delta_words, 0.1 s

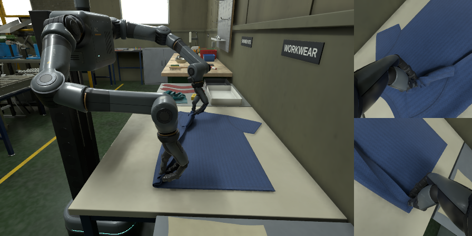R -39 423 549, -49 87 2, 87 49 -3, 0, tips 16 38 124, 24 53 125, 6 53 126, -13 47 121. L 94 402 1040, -46 89 3, -86 -45 24, 0, tips 16 -40 124, 24 -52 125, 6 -52 126, -13 -48 121. Base. Camera 1268, 0 39 92, 100 1 0

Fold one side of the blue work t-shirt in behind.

R right 4 down 4 tipleft 1t504533484i499481492m500489494r499500500 L down 12 tipaway 0t505467484i499518491m500513493r500500500
